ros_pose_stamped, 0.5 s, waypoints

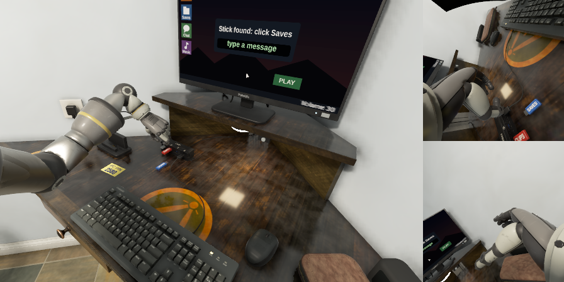R 556 -28 1099, 27 96 -5, 94 -25 22, 81, tips 13 -10 103, 18 89 104, 3 90 105, -11 90 102, -24 88 86. L 392 640 884, 27 23 -94, -70 72 -3, 10, tips 15 -23 90, 14 -56 92, 5 -36 62, -9 -33 55, -18 -33 50. Camera 420 -1 1265, 20 84 -50, 98 -20 6
right_pose: {position: {x: 0.5559, y: -0.0275, z: 1.0986}, orientation: {x: -0.527, y: -0.499, z: -0.589, w: 0.354}}
right_gripper: {position: 0.0806}
right_thumb: {thumb_x: 0.0125, thumb_y: -0.0103, thumb_z: 0.1033}
right_index: {index_x: 0.0178, index_y: 0.0890, index_z: 0.1043}
right_middle: {middle_x: 0.0033, middle_y: 0.0896, middle_z: 0.1053}
right_ring: {ring_x: -0.0106, ring_y: 0.0899, ring_z: 0.1022}
right_little: {little_x: -0.0237, little_y: 0.0878, little_z: 0.0858}
left_pose: {position: {x: 0.3921, y: 0.6398, z: 0.8836}, orientation: {x: -0.373, y: 0.910, z: 0.054, w: 0.171}}
left_gripper: {position: 0.0103}
left_thumb: {thumb_x: 0.0146, thumb_y: -0.0231, thumb_z: 0.0904}
left_index: {index_x: 0.0144, index_y: -0.0557, index_z: 0.0916}
left_middle: {middle_x: 0.0052, middle_y: -0.0362, middle_z: 0.0622}
left_ring: {ring_x: -0.0087, ring_y: -0.0334, ring_z: 0.0555}
left_little: {little_x: -0.0177, little_y: -0.0328, little_z: 0.0499}

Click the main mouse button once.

right_pose: {position: {x: 0.5558, y: -0.0277, z: 1.0988}, orientation: {x: -0.527, y: -0.499, z: -0.589, w: 0.354}}
left_pose: {position: {x: 0.5068, y: 0.4901, z: 0.8916}, orientation: {x: -0.367, y: 0.915, z: 0.017, w: 0.167}}
left_gripper: {position: 0.0105}
left_thumb: {thumb_x: 0.0145, thumb_y: -0.0232, thumb_z: 0.0904}
left_index: {index_x: 0.0151, index_y: -0.0557, index_z: 0.0915}
left_middle: {middle_x: 0.0052, middle_y: -0.0361, middle_z: 0.0620}
left_ring: {ring_x: -0.0088, ring_y: -0.0334, ring_z: 0.0554}
left_little: {little_x: -0.0182, little_y: -0.0325, little_z: 0.0504}
